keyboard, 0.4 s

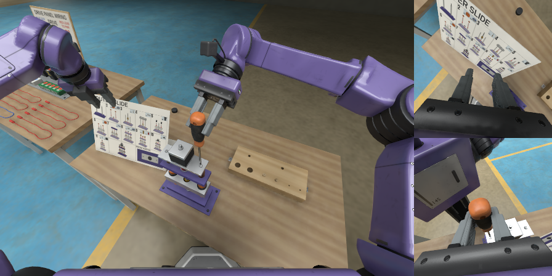R -18 260 252, -45 55 -70, -84 0 54, 33. L -332 318 418, -6 94 34, 99 0 17, 38. Base. Head 0 50. Camera 702, 0 77 64, 100 0 0

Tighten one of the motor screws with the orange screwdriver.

R> d1 f5 w1 k1 x10
